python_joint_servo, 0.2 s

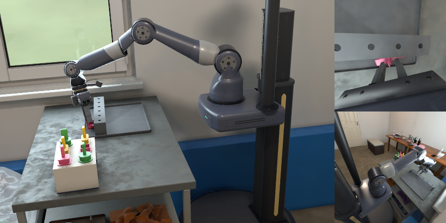R joints 12 73 38 12 81 150, 656 -81 48, -15 24 -96, -25 93 27, 29. Torso joints 519. Base. Camera 619 1528 683, -18 -91 -36, -98 21 -4
arm.servo_j([0.209, 1.273, 0.656, 0.204, 1.421, 2.611])
arm.gripper.move(0.029)
torso.move(0.519)
base.move(0.000, 0.000, 0.000)

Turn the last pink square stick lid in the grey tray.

arm.servo_j([0.208, 1.280, 0.661, 0.204, 1.408, 2.610])
